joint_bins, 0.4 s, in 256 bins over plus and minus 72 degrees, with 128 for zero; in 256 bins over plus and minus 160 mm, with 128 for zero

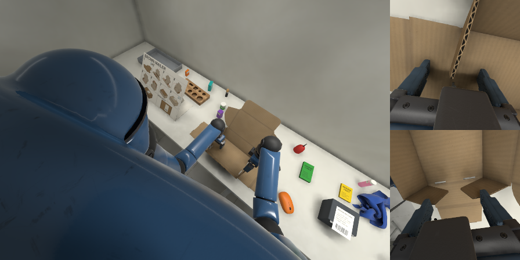R joints -26 15 85 2 -102 -62, 462 -20 100, -5 1 -100, 100 -4 -5, 92. L joints 1 4 83 0 -82 -4, 472 221 16, 10 -1 -100, -5 -100 0, 92. Torso joints 781. Base. Camera 67 42 891, 38 33 -86, 66 -75 0

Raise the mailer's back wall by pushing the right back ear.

130 135 118 132 125 127 249 128 128 128 128 128 128 250 128 128 128 128
